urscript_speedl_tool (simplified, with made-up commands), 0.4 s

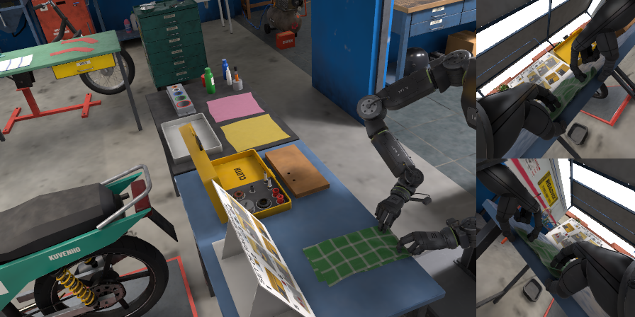R 375 993 934, -40 82 -40, -58 -57 -58, 23, tips 13 24 103, 19 60 105, 5 60 104, -8 35 53, -18 33 48. L 408 994 835, -58 82 3, 82 58 -4, 25, tips 13 -24 103, 20 -61 105, 5 -62 104, -8 -34 53, -17 -33 48. Base. Camera 993, -7 57 82, 99 12 0

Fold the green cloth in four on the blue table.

right: speedl(in_tool([0.011, -0.009, -0.007, -0.41, 0.00, 0.01]), a=5)
right: rq_move(209)
right: set_thumb([-0.002, -0.007, 0.004])
right: set_index([0.001, -0.004, 0.002])
right: set_middle([0.000, 0.000, 0.001])
right: set_ring([0.000, 0.000, -0.003])
right: set_little([0.000, 0.002, -0.006])
left: speedl(in_tool([0.009, 0.009, -0.006, 0.41, 0.01, 0.00]), a=5)
left: rq_move(197)
left: set_thumb([-0.001, -0.001, 0.000])
left: set_index([-0.002, 0.006, -0.002])
left: set_middle([0.000, 0.003, 0.000])
left: set_ring([0.000, -0.002, -0.005])
left: set_little([-0.001, -0.003, -0.005])
set_base([0.000, 0.000, 0.000])
